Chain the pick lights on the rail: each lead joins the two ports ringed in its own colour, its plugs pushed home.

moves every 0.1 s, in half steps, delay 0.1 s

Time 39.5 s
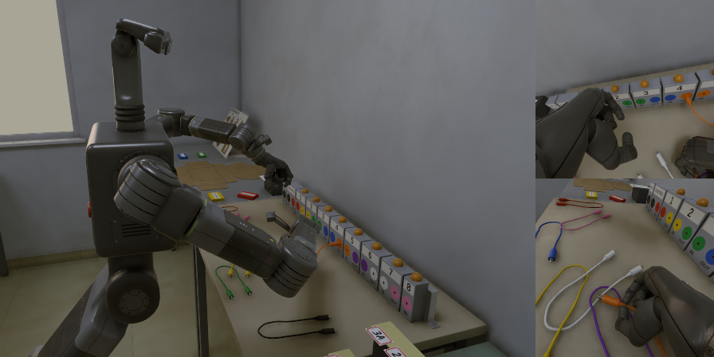C518 R506663547454588509518500598000t518536606i519554608m506543574r490540566l479539559e512610443 L512614580520595475423500437012t518472607i517434607m506457574r490460566l478461560e414563615

Rt501508496i502492495l501500497
Rm500500497r500500497l501500497
Rm500500497r500500497l501501498
R501492494m500500497r500500497l500500498
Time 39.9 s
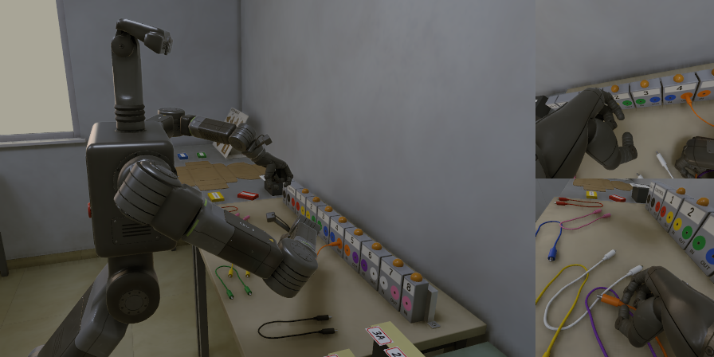C518 R506664547454588509518500598000t518537605i521552607m506543571r490540563l479539557e512611443 L512614580520595475423500437012t518472607i517434607m506457574r490460566l478461560e414563616

R506478494500502500500m500500497r500500497l500500498
R514464492500512500500
R518458490497530501500t500505498i499495498m500500497r500501497l500501498
R523460486492548502500t500503499i498497499m500500497l500501498
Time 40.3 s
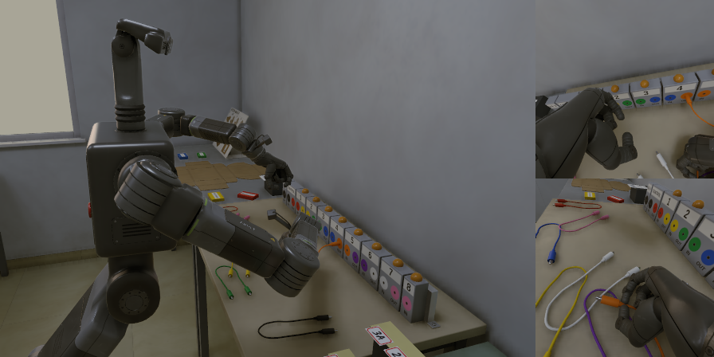C518 R507661547454588509521500598000t518537605i521552607m506544567r490540560l479540554e513609441 L512614580520595475423500437012t518472607i517434607m506457574r490460566l478461560e414563615

R525462485489562503500m500501498
R530464485491570504500t500504498i500496498m500501499r499501499l500501499
R530470485492572505500t501505498i501495497m500501499l500501499
R533476485491574507500t501506497i501494497m500501499r500501499
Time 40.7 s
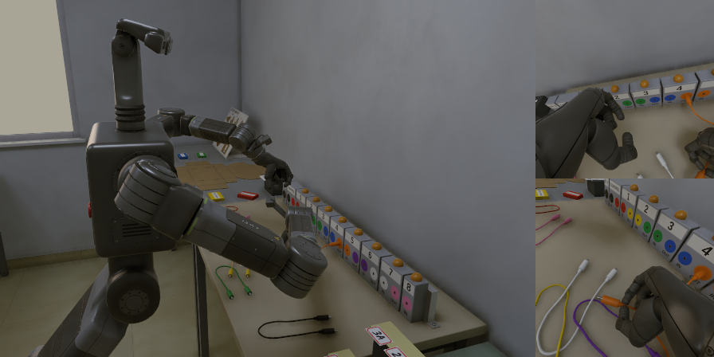C518 R512654544459589520555506583000t517537606i519553608m507544564r490541557l478541552e516606435 L512614580520595475422500437012t518472607i517434607m506457574r490460566l478461560e414563615

R533480485491574507500t501507497i501493496r500501499
R533482485493574508500t501508496m500500499l500500499
R533486485495574509500i502492495r500501499
R532488486495572509500e488514528
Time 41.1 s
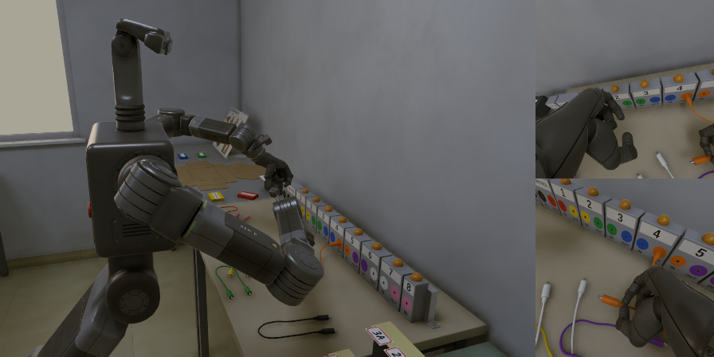C518 R519650542469589534587513547000t517537606i519552608m507545563r490542556l478542551e513610434 L512614580520595475423500437012t518472607i517434607m506457574r490460566l478461560e414563616

R530492485496572511500t501508496e488510535
R530494485497572510500
R530496485498574511500t501507497i501493496
R530498485498574511500t501508496
